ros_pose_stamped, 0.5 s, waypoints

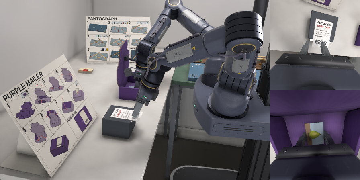R 456 -161 18, 17 -1 -98, -5 -100 0, 59. L 417 254 120, 34 -14 -93, -4 -99 13, 41. Base. Camera 332 1276 677, 8 -90 -42, -99 -11 4
right_pose: {position: {x: 0.4560, y: -0.1607, z: 0.0177}, orientation: {x: 0.996, y: -0.024, z: 0.088, w: 0.002}}
right_gripper: {position: 0.0594}
left_pose: {position: {x: 0.4173, y: 0.2544, z: 0.1195}, orientation: {x: 0.983, y: -0.011, z: 0.173, w: 0.068}}
left_gripper: {position: 0.0406}
base: {forward: 0.0000, left: 0.0000, turn_left: 0.000}

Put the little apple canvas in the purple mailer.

right_pose: {position: {x: 0.4558, y: -0.1611, z: 0.0191}, orientation: {x: 0.996, y: -0.024, z: 0.088, w: 0.002}}
right_gripper: {position: 0.0770}
left_pose: {position: {x: 0.4176, y: 0.2545, z: 0.1193}, orientation: {x: 0.983, y: -0.011, z: 0.173, w: 0.067}}
base: {forward: 0.0000, left: -0.0001, turn_left: 0.000}
